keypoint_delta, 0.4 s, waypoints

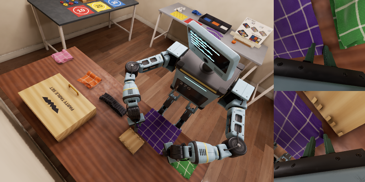R 190 971 477, 30 95 5, -91 30 -27, 24. L 379 973 299, 4 96 27, 28 25 -93, 24. Base. Camera 1005, 15 76 63, 98 -19 0

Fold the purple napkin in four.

R527425518451519497454501480 L501429530476502456505515462
